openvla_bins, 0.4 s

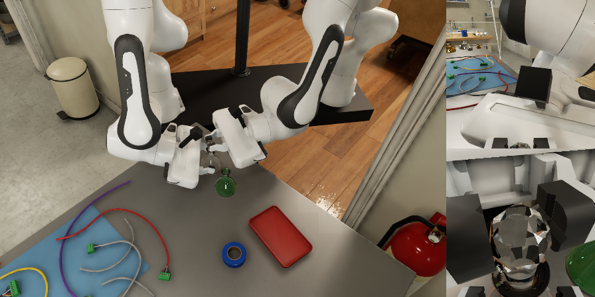R -37 33 948, 95 21 23, 0 74 -67, 54. L -31 -16 896, -94 25 -24, -35 -70 63, 19. Camera 769, 1 -67 -74

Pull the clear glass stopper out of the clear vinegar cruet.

128 128 128 128 128 128 148 128 118 117 128 128 128 0
